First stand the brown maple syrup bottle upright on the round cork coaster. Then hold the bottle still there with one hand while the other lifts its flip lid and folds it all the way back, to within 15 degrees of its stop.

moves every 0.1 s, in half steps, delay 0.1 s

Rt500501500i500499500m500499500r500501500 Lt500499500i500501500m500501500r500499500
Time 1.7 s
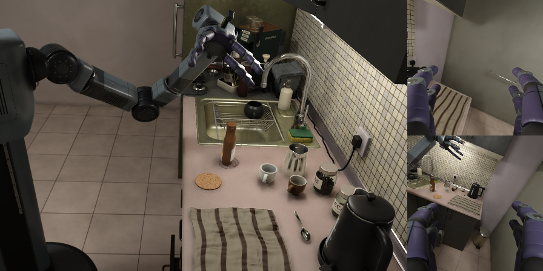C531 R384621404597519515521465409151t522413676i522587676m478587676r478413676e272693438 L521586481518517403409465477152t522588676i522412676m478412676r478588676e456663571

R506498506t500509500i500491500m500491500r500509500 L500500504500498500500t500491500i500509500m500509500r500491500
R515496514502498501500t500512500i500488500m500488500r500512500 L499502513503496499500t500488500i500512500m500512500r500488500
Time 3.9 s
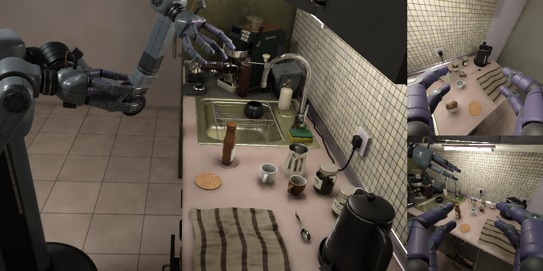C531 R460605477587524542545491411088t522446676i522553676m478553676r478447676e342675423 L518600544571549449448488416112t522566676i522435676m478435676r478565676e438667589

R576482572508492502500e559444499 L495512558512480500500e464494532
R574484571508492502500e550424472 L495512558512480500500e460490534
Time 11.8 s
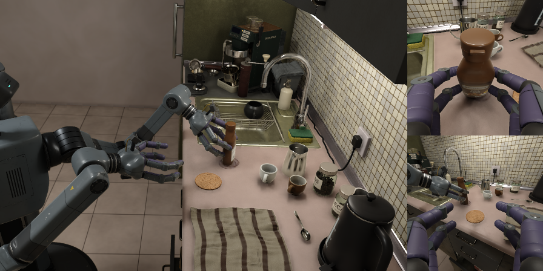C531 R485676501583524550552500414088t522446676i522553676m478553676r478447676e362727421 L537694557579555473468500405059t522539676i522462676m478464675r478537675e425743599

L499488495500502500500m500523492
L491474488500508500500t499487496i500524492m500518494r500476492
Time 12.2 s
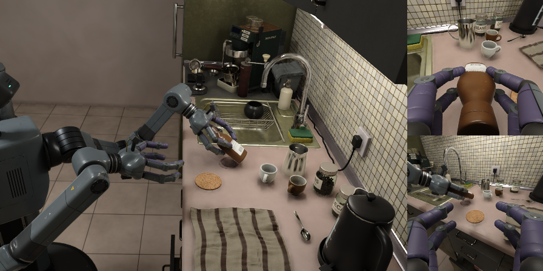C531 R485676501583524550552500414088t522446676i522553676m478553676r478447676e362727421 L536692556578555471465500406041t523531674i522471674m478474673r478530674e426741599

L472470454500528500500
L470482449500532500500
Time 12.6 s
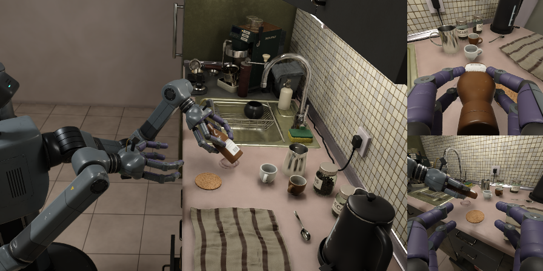C531 R485676501583524550552500414088t522446676i522553676m478553676r478447676e362727421 L530686546571555456448500415041t523531674i522471674m478474673r478530674e431739598

L470496446498532499500
L470498449500530500500
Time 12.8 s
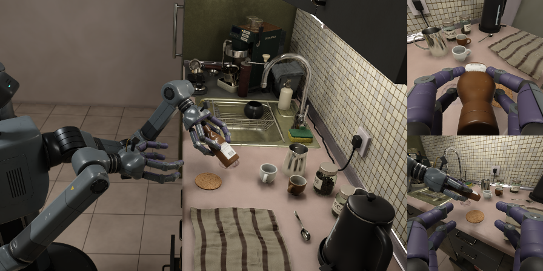C531 R485676501583524550552500414088t522446676i522553676m478553676r478447676e362727421 L527686539566555448438500422041t523531674i522471674m478474673r478530674e432739597

L470500449500530500500
L471504452500528500500
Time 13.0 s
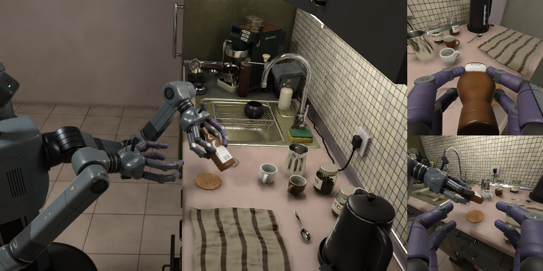C531 R485676501583524550552500414088t522446676i522553676m478553676r478447676e362727421 L523686533559555441429500429041t523531674i522471674m478474673r478530674e433739597

L476510459500524500500
L483514471500518500500
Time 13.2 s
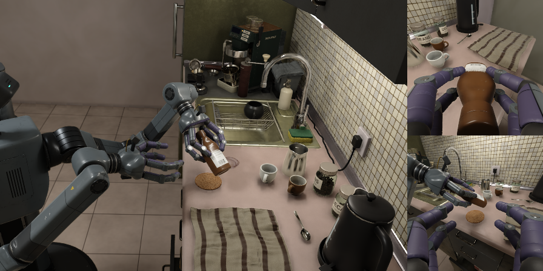C531 R485676501583524550552500414088t522446676i522553676m478553676r478447676e362727421 L520686528552555435422500437041t523531674i522471674m478474673r478530674e434739596

L490512482498512499500
L494508491498506499500
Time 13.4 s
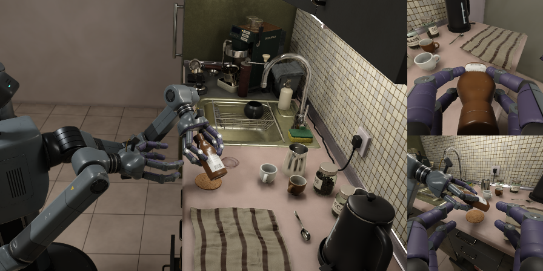C531 R485676501583524550552500414088t522446676i522553676m478553676r478447676e362727421 L518688524548555432418500443041t523531674i522471674m478474673r478530674e434740595

hold
L498498499499502502500t498486496i501524492m501518495r501476492
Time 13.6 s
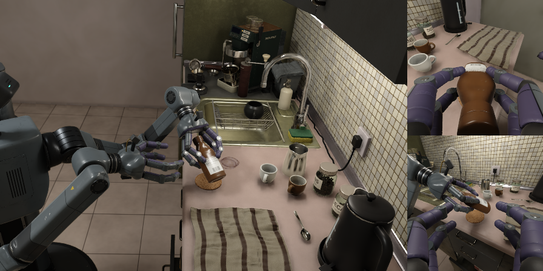C531 R485676501583524550552500414088t522446676i522553676m478553676r478447676e362727421 L517689523546554430416500445041t523531674i522471674m478474673r478530674e433741595

hold
L498498499500500500500
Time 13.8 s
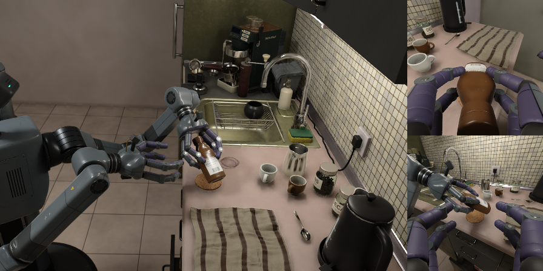C531 R485676501583524550552500414088t522446676i522553676m478553676r478447676e362727421 L517689523545554429416500446041t523531674i522471674m478474673r478530674e433741595

R498496499 L498496499i501524492m501518494r501476492
R498486499e500486500 L497486501e501488498
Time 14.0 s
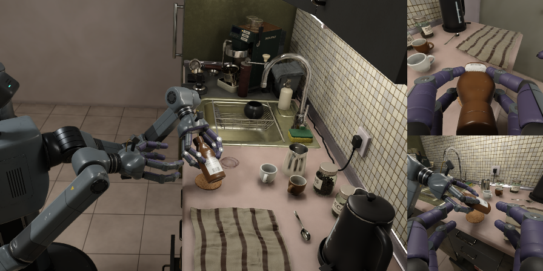C531 R485676501583524550552500414088t522446676i522553676m478553676r478447676e362727421 L517689523545554429416500446041t523531674i522470674m478474674r478529674e433741595

R499474502e500472500 L499472502i501524492m501518494r501476492e501474498
R497460501e502460501 L499458502i501524492m501518494r501476492e502460501
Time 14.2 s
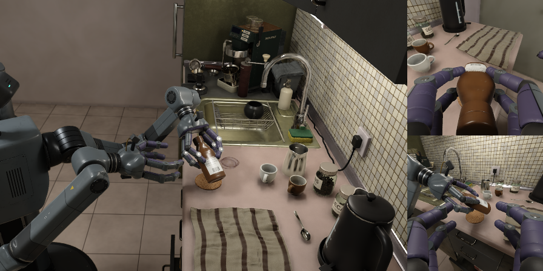C531 R485675500583524550552500414088t522446676i522553676m478553676r478447676e362726421 L517688523545555429416500446041t523530674i522470674m478474673r478529674e433740595

R497450501e504454500 L497448501i501524492m501518494r501476492e506454501
R498450499e504454500 L498450499i501524492m501518494r501476492e507454500
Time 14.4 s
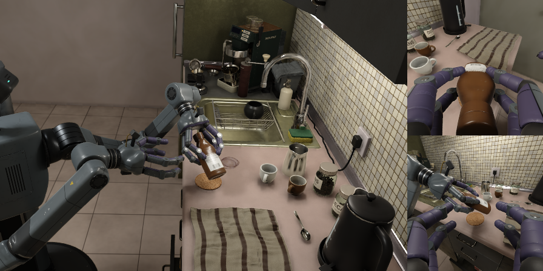C531 R485671501583524550552500414088t522446676i522553676m478553676r478447676e362722421 L517684523545554429416500446041t523530674i522470674m478474673r478529674e434736595

R498458499e502458501 L498456499i501524492m501518494r501476492e503458499
R500462500e500460500 L498460499i501524492m501518494r501476492e500460500
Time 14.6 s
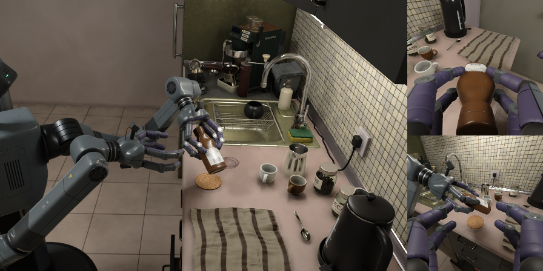C531 R485665501583524550552500414088t522446676i522553676m478553676r478447676e362716421 L517678523545554430416500446041t523530674i522470674m478474673r478529674e434731595

R500462500e500460500 L497458501i502524492m502518494r502476492e500460500
R498462499e500462500 L497458501i502524492m502518494r502476492e500460500
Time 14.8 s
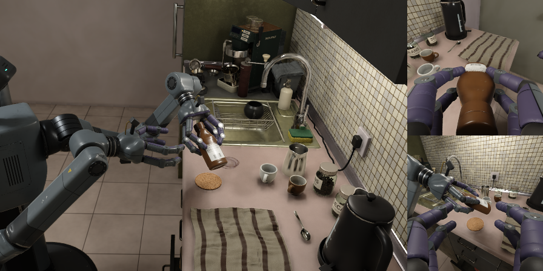C531 R485661501583524550552500414088t522446676i522553676m478553676r478447676e362712421 L517674523545555430416500446041t523530674i522470674m478474673r478529674e434726595

R498462499e500462500 L498460499i502524492m502518494r502476492e500460500
R498462499e500462500 L498462499i502524492m502518494r502476492e500462500
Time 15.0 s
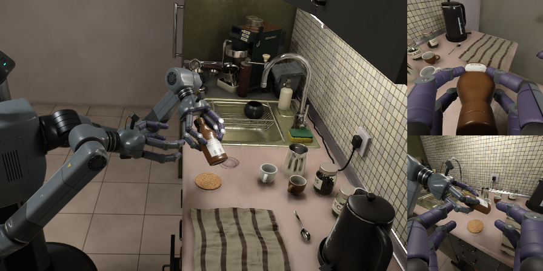C531 R485657501583524550552500414088t522446676i522553676m478553676r478447676e362708421 L517669523545555430416500446041t523530674i522470674m478474673r478529674e434722595

R498462499e500462500 L500460500i502524492m502518494r502476492e501462498
R497462501e499462502 L499460502i502524492m502518494r502476492e500462500
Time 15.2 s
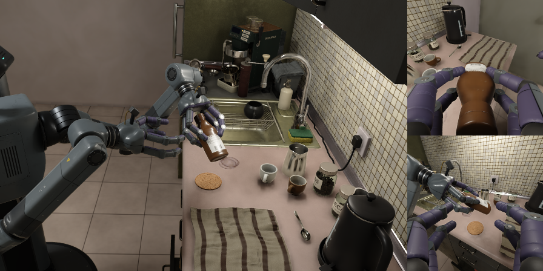C531 R485652501583524550552500414088t522446676i522553676m478553676r478447676e362704421 L517665523545555430416500446041t523530674i522470674m478474673r478529674e434718595

R497462501e499462502 L497460501i502524492m502518494r502476492e498462499
R498468499e497464501 L497466501i502524492m502518494r502476492e494464499
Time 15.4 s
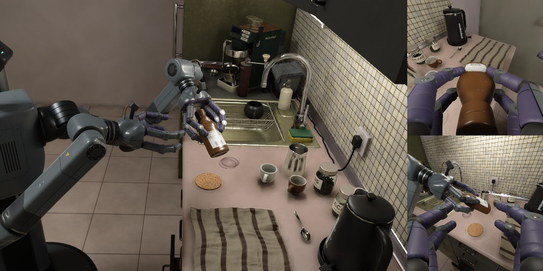C531 R485648501583524550552500414088t522446676i522553676m478553676r478447676e362699421 L517661523545555430416500446041t523530674i522470674m478474673r478529674e434713595

R498480499e497476501 L498480499i502524492m502518494r502476492e493476500
Li502524492m502518494r502476492e496492500
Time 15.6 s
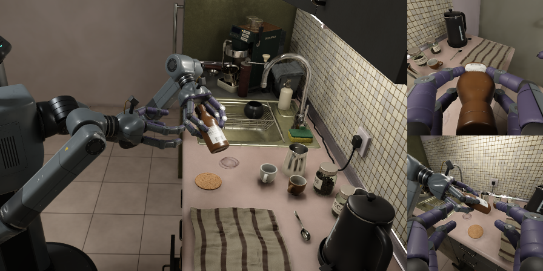C531 R485644501583524550552500414088t522446676i522553676m478553676r478447676e362695421 L517657523545555429416500446041t523530674i522470674m478474673r478529674e434709595

Li502524492m502518494r502476492
R500498500 Li502524492m502518494r502476492
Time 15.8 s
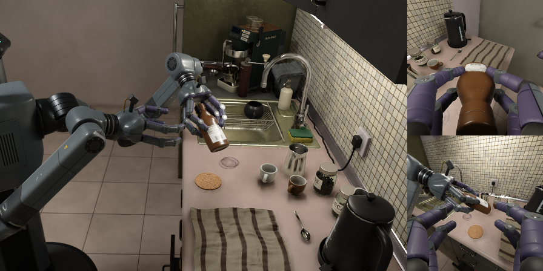C531 R485644501583524550552500414088t522446676i522553676m478553676r478447676e361695421 L517657523545555430416500446041t523530674i522470674m478474673r478529674e433709595

Li502524492m502518494r502476492
Li502524492m502518494r502476492
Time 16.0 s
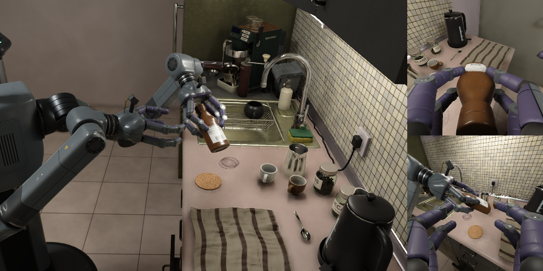C531 R485644501583524550552500414088t522446676i522553676m478553676r478447676e361695421 L517657523545555430416500446041t523530674i522470674m478474673r478529674e433709595

L497498501502500501500i502524492m502518494r502476492
L500502500505500503500i502524492m502518494r502476492
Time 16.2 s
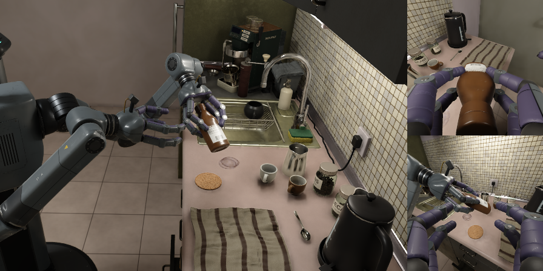C531 R485644501583524550552500414088t522446676i522553676m478553676r478447676e361695421 L517657523545554429416500446041t523530674i522470674m478474673r478529674e433709595

L500508500510500506500i502524492m502518494r502476493
L499516497517500510500i502524492m502518494r502476493
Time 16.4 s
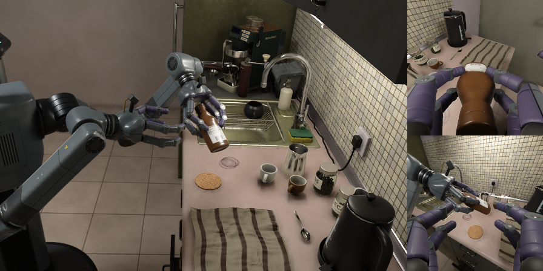C531 R485644501583524550552500414088t522446676i522553676m478553676r478447676e361695421 L517657523545556430416500446041t523530674i522470674m478474673r478529674e434708595

L499522497524498515500i502524492m502518494r502476492
L502526497526498518500i502524492m502518494r502476492
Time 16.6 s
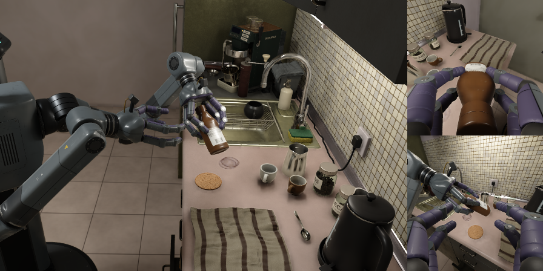C531 R485644501583524550552500414088t522446676i522553676m478553676r478447676e361695421 L517660523542562434416500446041t523530674i522470674m478474674r478529674e435705596

L502528497528500519500i502524492m502518494r502476492
L502530497529500518500i502524492m502518494r502476492
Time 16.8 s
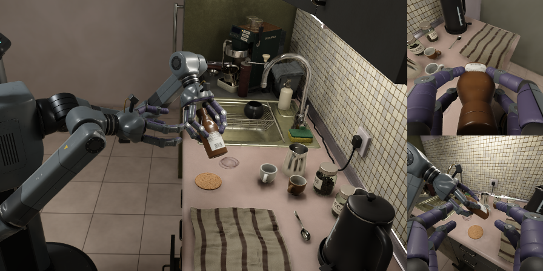C531 R485644501583524550552500414088t522446676i522553676m478553676r478447676e361695421 L517663523538571441416499445041t523530674i522470674m478474674r478529674e438700598

L500530496529498518500i502524492m502518494r502476492e522440518
L500528496528498519500i502524492m503518494r502476492e519436519
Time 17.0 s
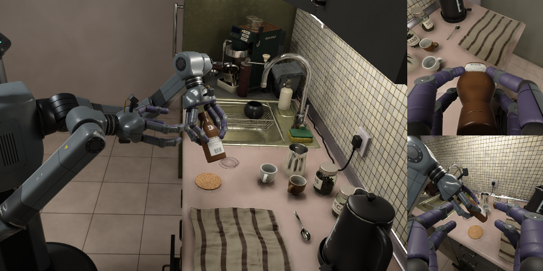C531 R485644501583524550552500414088t522446676i522553676m478553676r478447676e361695421 L518667523533580449416500445041t523530674i522470674m478474674r478529674e441695599

L499528497528500519500i503524492m503518494r503476492e528440503
L502528497529500518500i503524492m503518494r503476492
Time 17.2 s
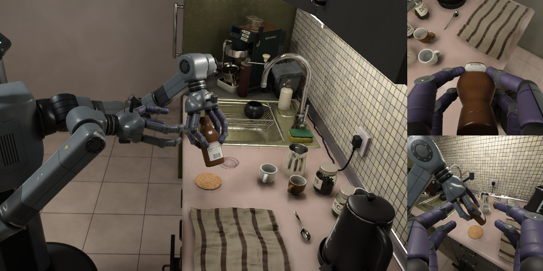C531 R485644501583524550552500414088t522446676i522553676m478553676r478447676e362695421 L517671522527587459417499444041t523530674i522470674m478474674r478529674e443687601

L503532495529500518500i503524492m503518494r503476492
L501530494529498518500i503524492m503518494r503476492
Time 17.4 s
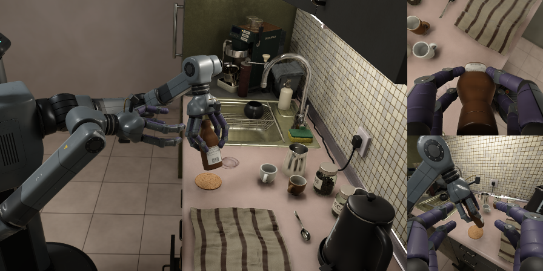C531 R485644501583524550552500414088t522446676i522553676m478553676r478447676e361695421 L517675522521593469417500444041t523530674i522470674m478474674r478529674e447682601

L500528496526498518500i503524492m503518494r503476492
L500526496525500517500i503524492m503518494r503476492
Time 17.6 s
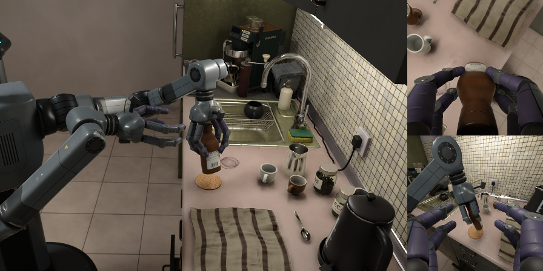C531 R485644501583524550552500414088t522446676i522553676m478553676r478447676e361695421 L518679522514597479417500444041t523530674i522470674m478474674r478529674e450677599

L502526497524500515500i503524492m503518494r503476492e523450489
L502532497520500513500i503524492m503518494r503476492e515452495
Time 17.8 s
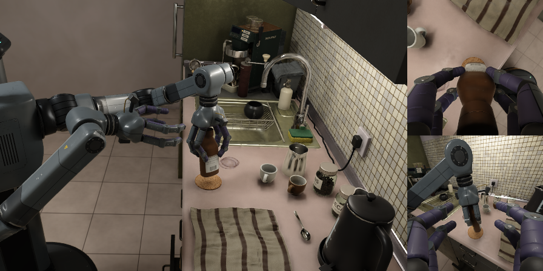C531 R485644501583524550552500414088t522446676i522553676m478553676r478447676e361695421 L518682522507599488417499444041t523530674i522470674m478474674r478529674e454673597

L499536497517500510500i503524492m503518494r503476491e510470495
L498526499510500506500i503524492m503518494r503476491
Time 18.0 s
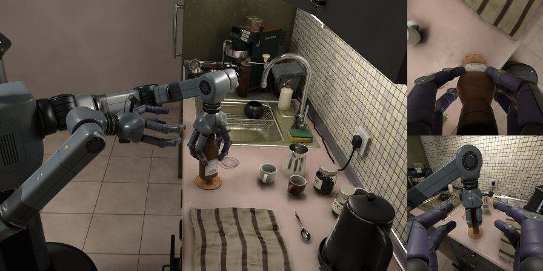C531 R485644501583524550552500414088t522446676i522553676m478553676r478447676e361694421 L518686522502600497417500444041t523530674i522470674m478474674r478529674e455668597

L500516500i503524492m503518494r503476491
L500508500i503524492m503518494r503476492
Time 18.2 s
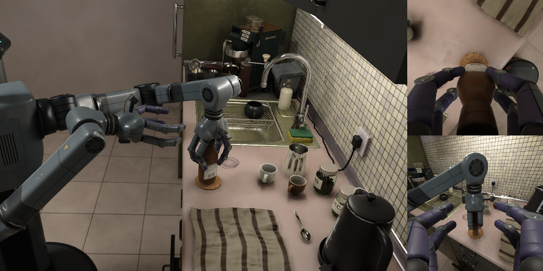C531 R485644501583524550552500414088t522446676i522553676m478553676r478447676e361694421 L518690522499600501417500444041t523530674i522470674m478474674r478529674e456666596

Li503524492m503518494r503476492e502508497
L498498499i503524492m503518494r503476492
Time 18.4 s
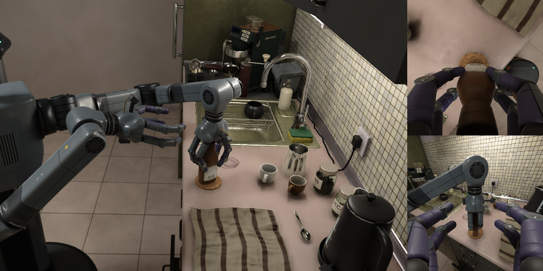C531 R485644501583524550552500414088t522446676i522553676m478553676r478447676e361694421 L518691522499600502417500444041t523530674i522470674m478474674r478529674e456666596

Li503524492m503518494r503476492
Li503524492m503518494r503476492
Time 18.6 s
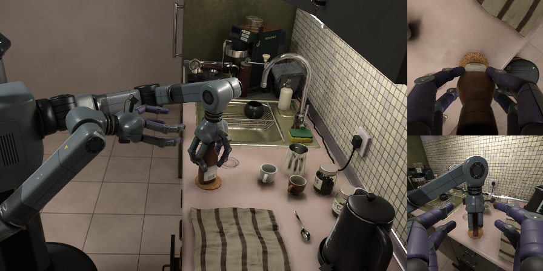C531 R485644501583524550552500414088t522446676i522553676m478553676r478447676e362695421 L518691522499600501417500444041t523530674i522470674m478474674r478529674e456667596

Li503524492m503518494r503476491
L498500499t499490497i502519495m503514496r502482494
L498502499t500496499i501506499m501505499r501494499
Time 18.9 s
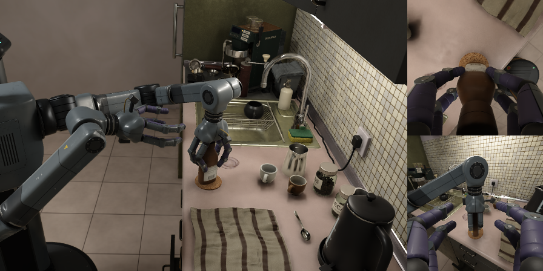C531 R485644501583524550552500414088t522446676i522553676m478553676r478447676e362695421 L518691522499600501417500444041t523530674i522470674m478474674r478529674e456667596

Lt500501500i500499500m500499500r500501500
L499504502t500502500i500498500m500498500r500502500
Lt499504500i500497500m500497500r500503500
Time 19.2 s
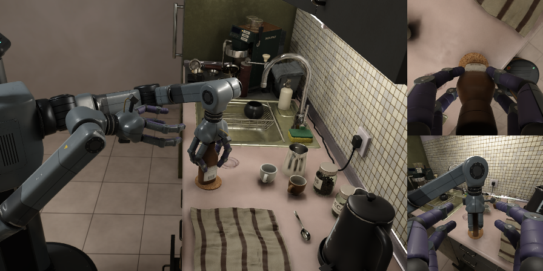C531 R485644501583524550552500414088t522446676i522553676m478553676r478447676e362695421 L518691522499600501417500444043t524531674i522469674m478473674r478530674e456667596

Lt499504500i500497500m500497500r500504500
Lt499514501i500487501m500483501r500515501
